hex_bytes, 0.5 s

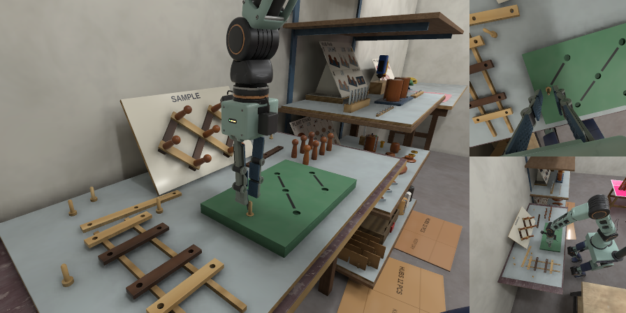R 28 261 490, 0 100 1, 67 0 74, 28. Base. Camera 1073, 0 36 93, 100 0 0

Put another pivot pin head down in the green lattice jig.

C695916D58177F7B42CCB800800800
